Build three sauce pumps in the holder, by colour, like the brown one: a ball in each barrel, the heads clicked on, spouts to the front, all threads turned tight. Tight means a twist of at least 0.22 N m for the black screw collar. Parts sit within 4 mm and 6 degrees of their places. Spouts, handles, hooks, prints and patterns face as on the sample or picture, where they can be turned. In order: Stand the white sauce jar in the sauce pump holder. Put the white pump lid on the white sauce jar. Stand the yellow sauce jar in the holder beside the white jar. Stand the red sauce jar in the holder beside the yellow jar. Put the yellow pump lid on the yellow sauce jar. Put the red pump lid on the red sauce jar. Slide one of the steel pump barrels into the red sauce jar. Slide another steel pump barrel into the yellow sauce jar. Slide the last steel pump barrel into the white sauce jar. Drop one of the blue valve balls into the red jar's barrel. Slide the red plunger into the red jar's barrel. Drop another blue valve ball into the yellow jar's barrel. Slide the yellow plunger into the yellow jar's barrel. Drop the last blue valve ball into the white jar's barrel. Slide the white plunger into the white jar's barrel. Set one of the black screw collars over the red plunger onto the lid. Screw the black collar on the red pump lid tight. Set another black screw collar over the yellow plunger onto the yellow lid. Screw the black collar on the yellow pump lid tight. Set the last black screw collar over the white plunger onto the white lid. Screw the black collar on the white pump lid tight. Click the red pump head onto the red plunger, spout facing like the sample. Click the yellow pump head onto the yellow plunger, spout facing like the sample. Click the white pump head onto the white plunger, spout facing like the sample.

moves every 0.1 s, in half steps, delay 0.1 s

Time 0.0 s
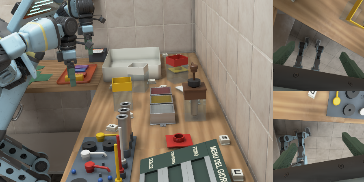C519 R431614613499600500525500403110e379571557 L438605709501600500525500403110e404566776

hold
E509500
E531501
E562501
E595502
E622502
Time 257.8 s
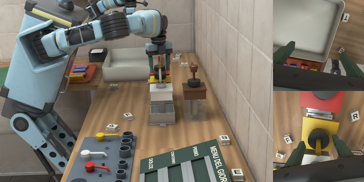C519 R520621671500600500596500529066e478558606 L490600803500600500497500400110e434575845

R489404482500478500500
R480432458500466500506e472472466
R468476430500456500500e462494438
R460510410498450501500e454516420
R458524404500448500500e447526415
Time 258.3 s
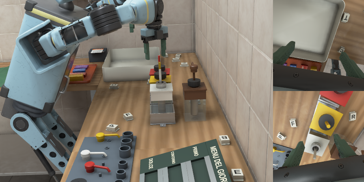C519 R513608656500600500580500560072e469554593 L490600803500600500497500400110e434575845

R457528406500450500500
R455528409498450501500
R457528408498450501500
R457528408501450502500
R457528406501450502500
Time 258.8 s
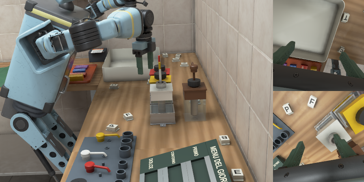C519 R502616631500600501544499590072e451564572 L490600803500600500497500400110e434575845

R457528406498450501500
R457528408498450501500e418532455
R457528406500448500500e414530462
R457528406500448500500
R457528406500450500500
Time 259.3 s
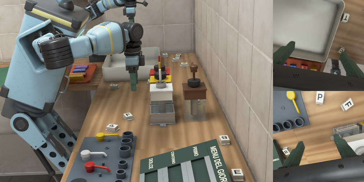C519 R490623605500600501497499600072e427574559 L490600803500600500497500400110e434575845

R457528408500450500500
R457528408498450501500
R457528408498450501500
R457526408500448500500
R457526406500448500500
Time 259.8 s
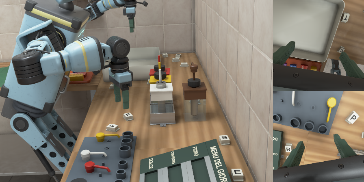C519 R479631579500600501451500587072e405583556 L490600803500600500497500400110e434575845

R455528407500450500500
R457528406500448500500e442524508
R458528410500448500500e450524508
R457528408498450499500e455518509
R457528406498450499500e463512509
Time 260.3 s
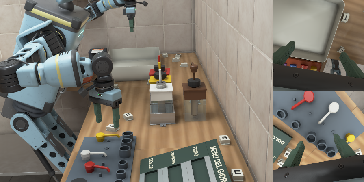C519 R467638553500600500416500555072e389588558 L490600803500600500497500400110e434575845

R458526410500448500500e471506506
R457528408500448500500e479506506
R457528408500450500500e487504504
R457526408498448501500e494500502
R456528413498450501500e500502500
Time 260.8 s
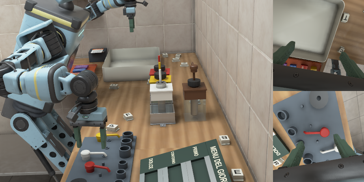C519 R455646528500600501400500509072e384590559 L490600803500600500497500400110e434575845

R462524417499454498500e506500498
R468520430499460498500e510498497
R475514449498470501500
R487508470498482501500
R497504488
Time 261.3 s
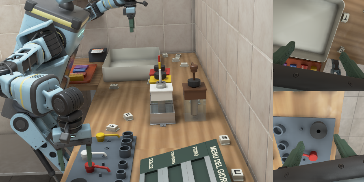C519 R448651511500600500403500477072e387589559 L490600803500600500497500400110e434575845

hold
R500500500
hold
R500508500
R502520499
R502536499
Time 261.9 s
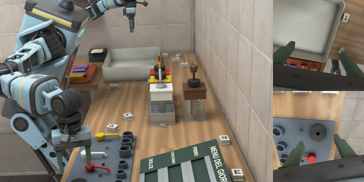C519 R448652511500600500403500477072e387589558 L490600803500600500497500400110e434575845

R502552499
R502556499
R502548499
R500536500e508508500
R500524500
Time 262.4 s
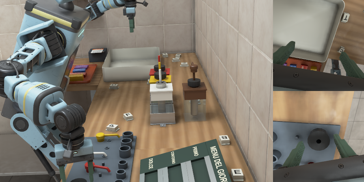C519 R448665511500600500403500477072e391589558 L490600803500600500497500400110e434575845

R500514500
hold
hold
hold
R500500500500500500460
R500500500500500500460
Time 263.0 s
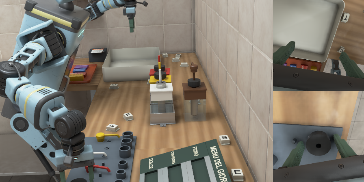C519 R448668511500600500403500477072e391590558 L490600803500600500497500400110e434575845

R500500500500500500460
R500500500500500500460
R500500500500500500490
R500500500500500500490
R500500500500500500490
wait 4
R500482500
R501464502500498500500
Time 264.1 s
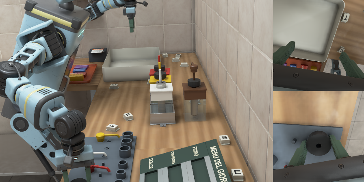C519 R448667511500600500403500477054e390590558 L490600803500600500497500400110e434575845

R505444511500488500500
R513432525500478500500
R526436549500474500500e486502502
R541448570500470500500e488506503
R548458580500468500500
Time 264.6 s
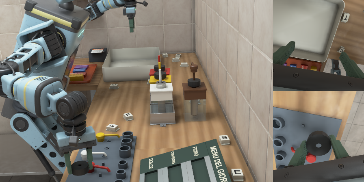C519 R452652519500600500408500461054e386590559 L490600803500600500497500400110e434575845

R549464586502468501500
R551466590502468501500
R551466590500468500500e522498496
R550464588500468500500
R552464587502468499500
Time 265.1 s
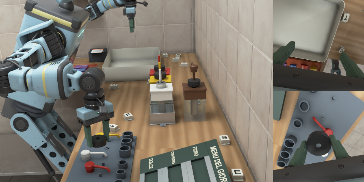C519 R466641543500600499424500435054e390588558 L490600803500600500497500400110e434575845

R550466588502468499500
R551466590502468499500
R551464590500468500500
R550466588500468500500
R550466588502468499500
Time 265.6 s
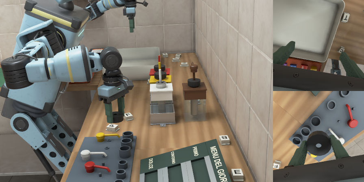C519 R479632568500600499448500415054e404582556 L490600803500600500497500400110e434575845

R550464588502468499500
R550464588500468500500
R550464588500468500500
R551464590502466499500e580462519 Le501500502
R552464589502466499500
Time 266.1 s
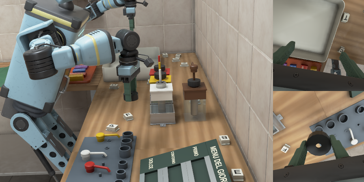C519 R492622592500600500477500403054e425575559 L490600803500600500497500400110e434575845

R552464589500468500500
R548468588500468500500
R551464590501468498500e579464544
R550464588500468500500e576462549
R550462588500468500500e576468555
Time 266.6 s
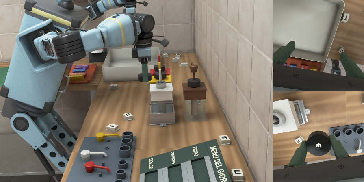C519 R506613617500600500508500400054e448565570 L490600803500600500497500400110e434576845

R548464588501468498500e571472559
R548470586501470498500e566474562
R543478577500472500500e556480559
R529500552500478500500
R516520527499486498500
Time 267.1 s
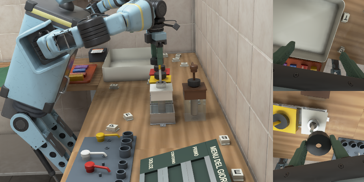C519 R518605640500600500536500407054e465559585 L490600803500600500497500400110e434575845

R504522507500494500500
hold
hold
hold
R499512498
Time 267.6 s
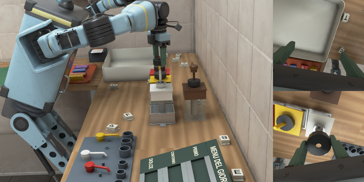C519 R520608642500600500540500408054e466560586 L490600803500600500497500400110e434575845

R499524498
R499528498
R500526500
R500524500
R500522500
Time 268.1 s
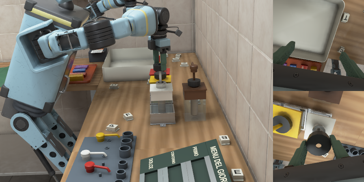C519 R519615641500600500540500408054e466563585 L490600803500600500497500400110e434575845

R500524500
R500528500
R500538500
R500546500e501514498
R500538500
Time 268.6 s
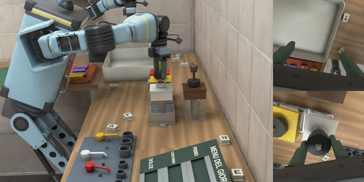C519 R519624641500600500540500408054e466567585 L490600803500600500497500400110e434576845

R500526500
R500520500
R500520500
hold
R500508500
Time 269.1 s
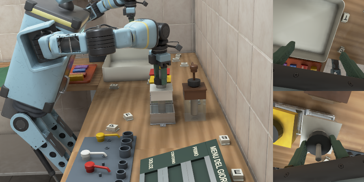C519 R519629641500600500540500408054e467569584 L490600803500600500497500400110e434576845

hold
hold
R500508500501542502505
R500508500501586502500
R500504500500604500500e498494499
R500502500500604500500
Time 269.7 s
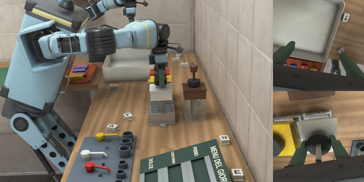C519 R519629641500600500490500401054e467569584 L490600803500600500497500400110e434576845

R500502500500604500500e498488501
R500502500500602500500
R500502500500604500500
R500502500500604500500
R500502500500604500500e498490501
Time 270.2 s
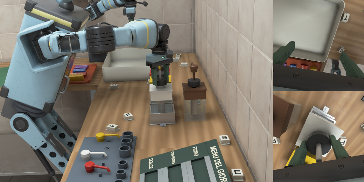C519 R519630641500600500411500454054e467567585 L490600803500600500497500400110e434576845

R500502500500604500500
R500502500500602500500
R500502500500602500500
R500502500500604500500e498492499
R500502500500604500500
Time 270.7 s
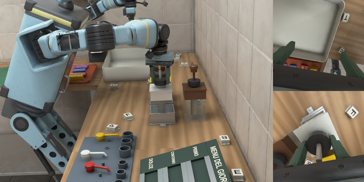C519 R519630641500600500412500548054e466565585 L490600803500600500497500400110e434576845

R500500500500604500500
R500500500502604499500e500490500
R500500500500602500500
R500500500500602500500
R500500500500604500500e499490504
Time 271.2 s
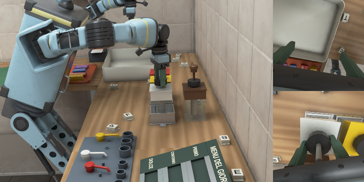C519 R519630641500600500492500600054e466563585 L490600803500600500497500400110e434575845

R501500502500604500500
R501500502500602500500
R501500502502602499500e499486504
R501500502502604499500
R501500502500604500500
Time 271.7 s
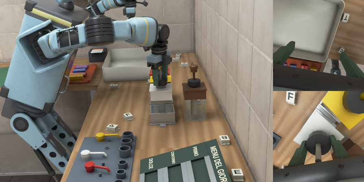C519 R519630641500600500578500562054e466560587 L490600803500600500497500400110e434576845

R501500502500604500500
R501500502502604499500
R500500500502604499500e499488504
R502498499500598500511
R500498500500560500500
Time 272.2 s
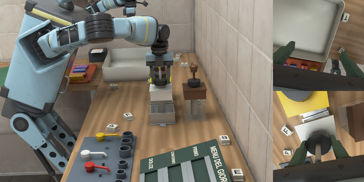C519 R519630641500600500596500471062e466557588 L490600803500600500497500400110e434576845

R500500500500520500500
hold
R500500500500500500500
R500500500
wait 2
R500500500500454500500
R500498500500410500500
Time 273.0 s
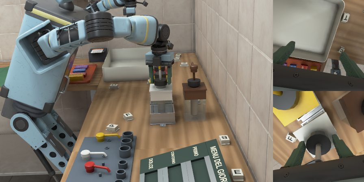C519 R519630641500600500594500467065e466558588 L490600803500600500497500400110e434576845

R500498500500394500500e498508494
R500498500499392498500
R500498500499392498500
R499500498500392500500
R500498500500392500500e499504498
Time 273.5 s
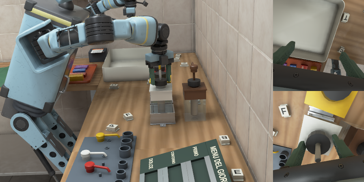C519 R519629641500600500578500562065e466561586 L490600803500600500497500400110e434576845

R500498500498392501500
R500498500498394501500
R500500500500394500500
R500500500500392500500e499508496
R500500500500392500500
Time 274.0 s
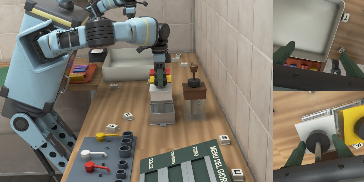C519 R519629641500600500488500599065e466563586 L490600803500600500497500400110e434576845

R500500500500392500500
R499502498500392500500e499506496
R499502498500392500500
R500500500500392500500
R500500500500392500500
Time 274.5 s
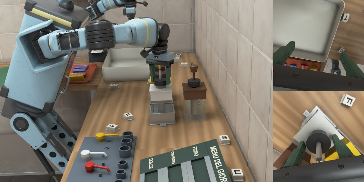C519 R519629641500600500408500540065e466566585 L490600803500600500497500400110e434576845

R500500500500394500500e499504498
R500500500500392500500
R501500502500392500500
R500500500500394500500e499506498
R500500500500392500500
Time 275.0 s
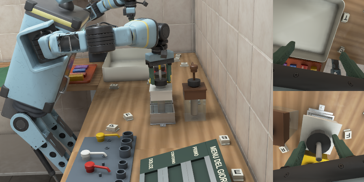C519 R519629641500600500418500443065e466567585 L490600803500600500497500400110e434576845

R500500500500392500500
R500502500500400500485e499504498
R500500500500440500500
R500498500500478500500
hold
